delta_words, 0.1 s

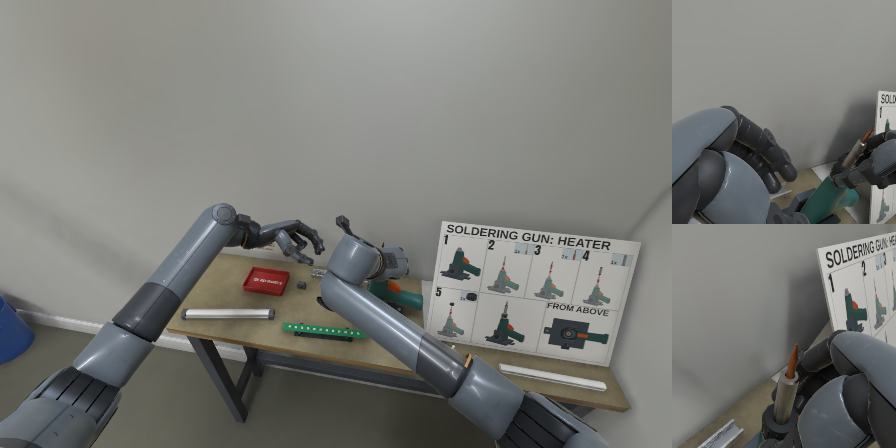R 107 542 498, -12 88 46, 97 1 23, 31, tips 16 23 123, 26 71 124, 6 71 124, -13 40 64. L -54 499 501, 75 54 -37, -45 1 -89, 27, tips 17 -25 123, 25 -68 125, 6 -68 124, -13 -41 67. Base. Camera 708, 0 63 78, 100 0 0

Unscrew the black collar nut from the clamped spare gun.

R up 1 near 1 cw 10 tipright 1 close 5t500504500i500497500m500497500r500500503 L right 0 open 1t500499500i500500500m500500500r500500501
